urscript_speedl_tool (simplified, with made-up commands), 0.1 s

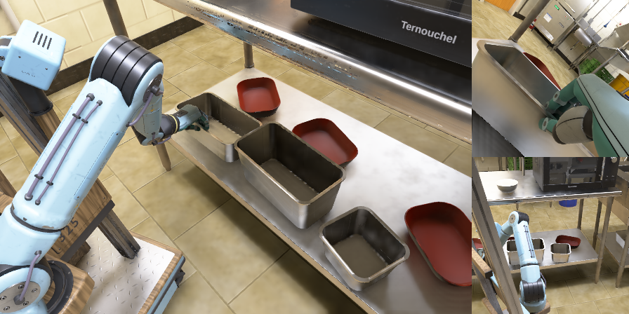R -203 754 909, 32 89 32, 50 -44 74, 0, tips 17 42 124, 22 55 127, 5 53 125, -12 51 121, -27 49 109. Camera 866, -7 71 70, 100 10 0

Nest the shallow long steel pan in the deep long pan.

speedl(in_tool([-0.018, 0.091, -0.143, -0.21, -0.02, -0.06]), a=5)
rq_move(254)
set_thumb([0.000, 0.000, 0.000])
set_index([0.000, 0.000, 0.000])
set_middle([0.000, 0.000, 0.000])
set_ring([0.000, 0.000, 0.000])
set_little([0.000, 0.000, 0.000])
